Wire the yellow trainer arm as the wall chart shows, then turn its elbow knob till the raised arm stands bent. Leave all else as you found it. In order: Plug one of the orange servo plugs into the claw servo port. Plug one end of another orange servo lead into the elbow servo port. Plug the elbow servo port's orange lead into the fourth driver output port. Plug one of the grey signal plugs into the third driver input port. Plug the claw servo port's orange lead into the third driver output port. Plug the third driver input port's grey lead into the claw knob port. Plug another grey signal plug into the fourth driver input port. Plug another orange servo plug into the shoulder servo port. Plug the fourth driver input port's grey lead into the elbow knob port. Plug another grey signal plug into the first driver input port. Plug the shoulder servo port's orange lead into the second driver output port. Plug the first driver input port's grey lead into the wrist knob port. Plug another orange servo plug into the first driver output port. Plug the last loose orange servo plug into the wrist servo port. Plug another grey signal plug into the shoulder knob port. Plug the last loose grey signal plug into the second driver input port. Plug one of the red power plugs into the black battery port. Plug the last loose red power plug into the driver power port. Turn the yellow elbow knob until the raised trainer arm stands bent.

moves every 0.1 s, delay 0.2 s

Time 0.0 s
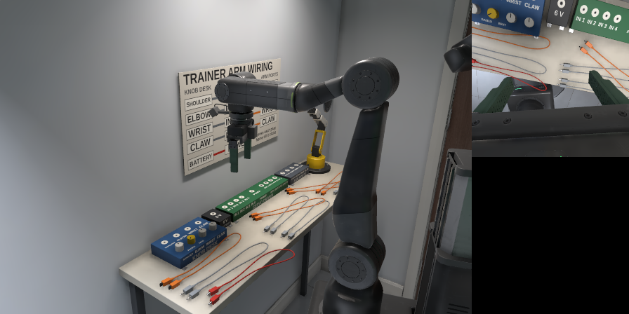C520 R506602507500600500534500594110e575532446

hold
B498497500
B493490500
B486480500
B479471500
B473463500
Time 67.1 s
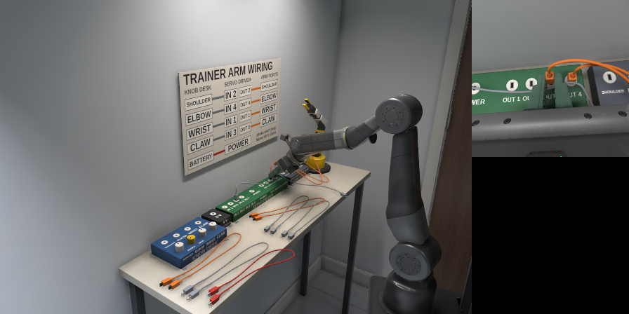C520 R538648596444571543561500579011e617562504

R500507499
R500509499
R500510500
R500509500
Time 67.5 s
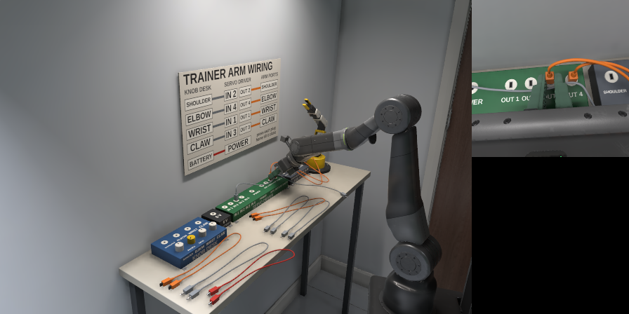C520 R538649596443570544561500579011e617563504

hold
R500502500
R500499500
hold
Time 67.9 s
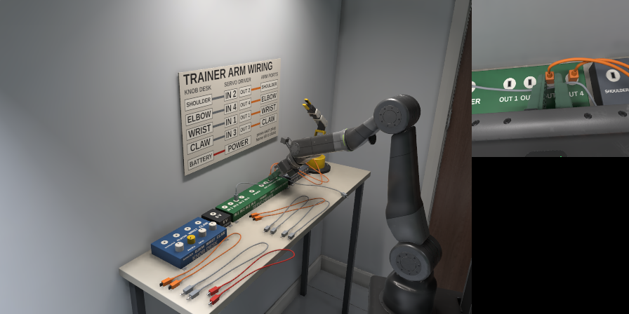C520 R538650596443569544561500579011e616563505

hold
hold
hold
hold
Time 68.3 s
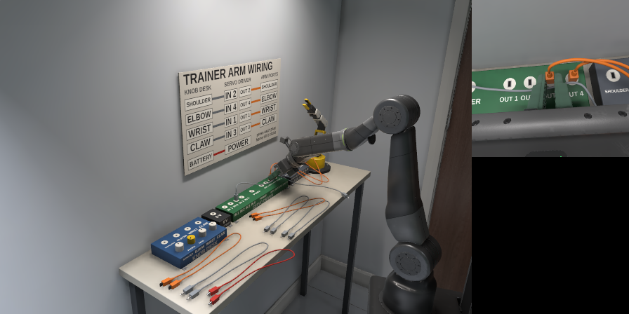C520 R538650596444571543561500579011e616563505

hold
hold
hold
hold
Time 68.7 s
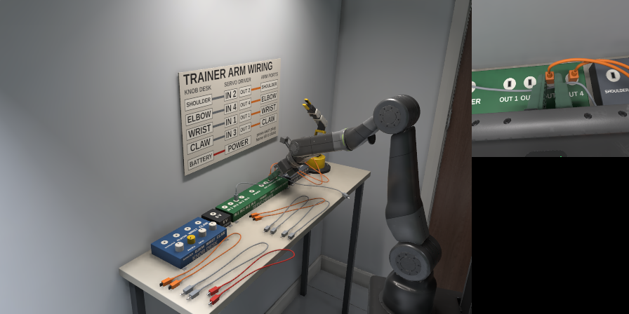C520 R538650596444571543561500579011e616563505

hold
hold
hold
hold
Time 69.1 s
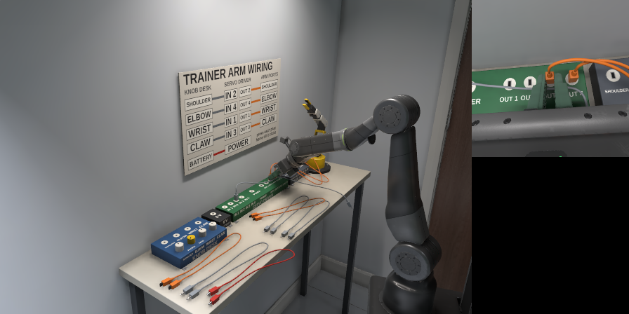C520 R538650596444571543561500579011e616563505

hold
hold
hold
hold
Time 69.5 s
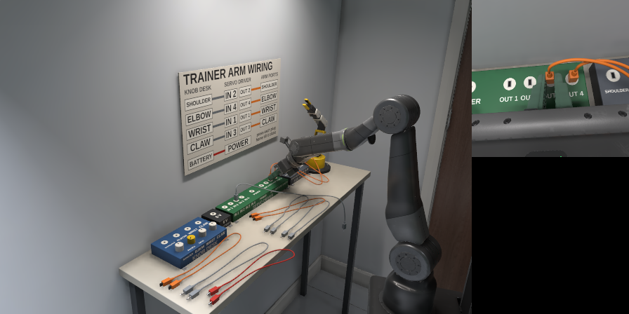C520 R538650596444571543561500579011e616563505

hold
hold
hold
R500499499500500500514
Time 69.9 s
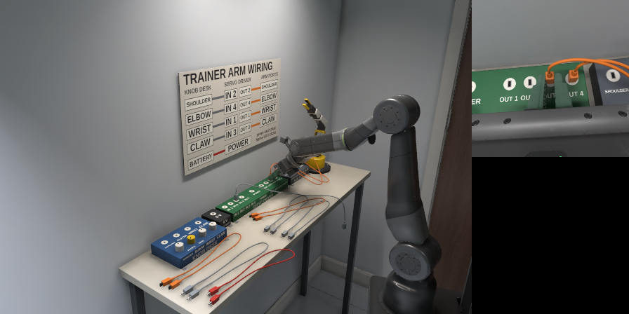C520 R538650596444571543561500579011e616563505

R500499500500500500506
hold
hold
hold
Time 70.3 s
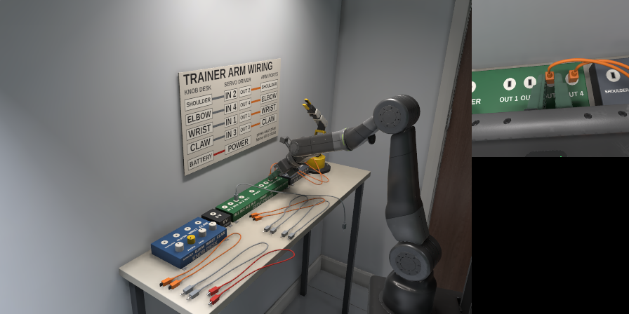C520 R537650596444571543561501579011e616563505

hold
hold
hold
R505494496
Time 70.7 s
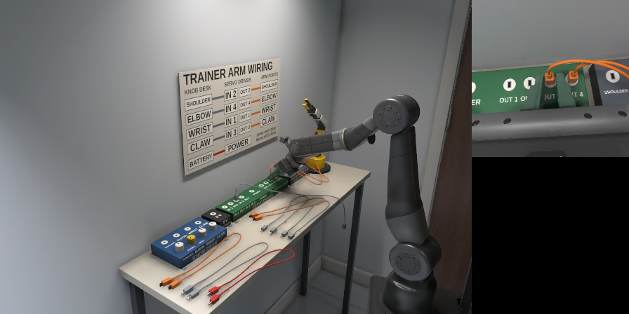C520 R537650597444571543561500579017e616563505

R510488492501498501500
R519481486501495501500
R528477482500492500513
R535474480500487501500
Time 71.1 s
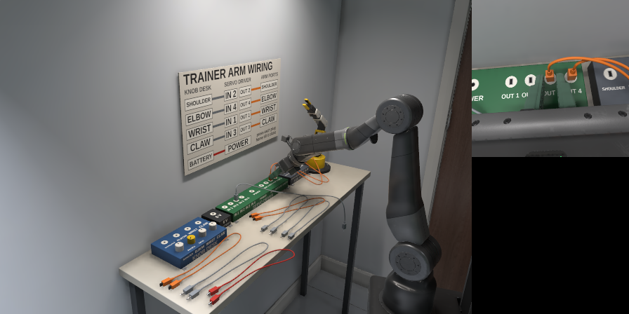C520 R539648595443570543560500580017e619562503

R539476480500483502500
R542483482500482502500
R545491484500481501500
R547499487500480501500
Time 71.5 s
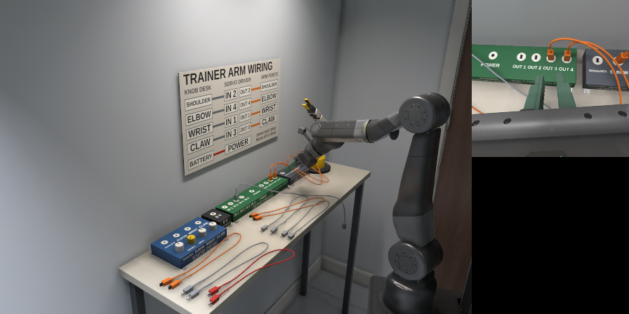C520 R554638587435569532545501589021e631559492

R549504489500480502500
R550507490500481502500
R551508491500481501500
R551508491500480501500
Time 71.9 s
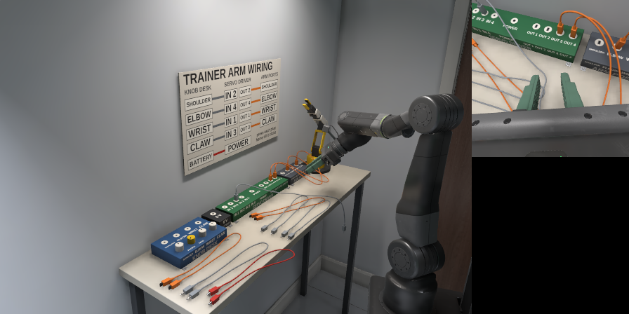C520 R571636582428567515522501598030e635559490

R550509491500481501500
R548513490500483501500
R546518489500486501500
R541528487500491500500
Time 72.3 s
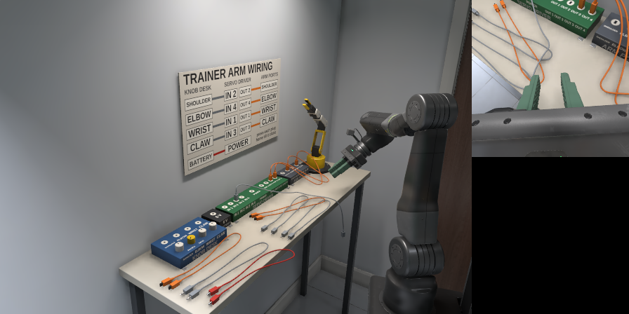C520 R596640578424565492490500600030e636560498

R535536486499495500500
R528541486
R521543489
R510543493
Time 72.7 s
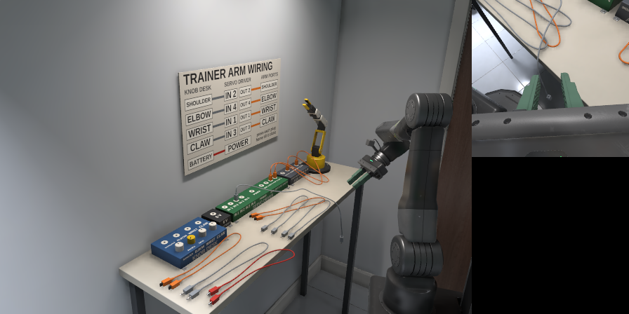C520 R614651572425564482476500597030e639561507

R500543497
R494541500
R493538500
R494529500
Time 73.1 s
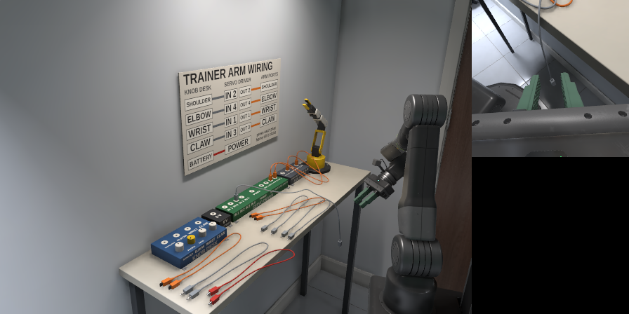C520 R619670570425563481475500597030e642565519

R496518500
R498508500
hold
hold
